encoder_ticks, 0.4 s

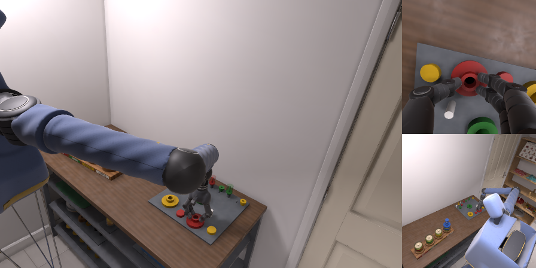R joints 107 86 -129 105 -67 -4 18, 521 -689 49, 0 3 -100, 1 100 3, 31, tips 0 -27 176, 15 27 178, -15 25 178. Torso joints 796. Base. Camera -346 -1066 951, 82 38 -44, 46 -88 10
3260,3029,576,3243,1284,2008,2255,31,0,-27,176,15,27,178,-15,25,178,796,0,0,2048

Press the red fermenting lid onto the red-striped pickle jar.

3285,3040,619,3284,1215,2010,2290,16,0,-15,172,15,16,175,-15,17,175,796,0,0,2048
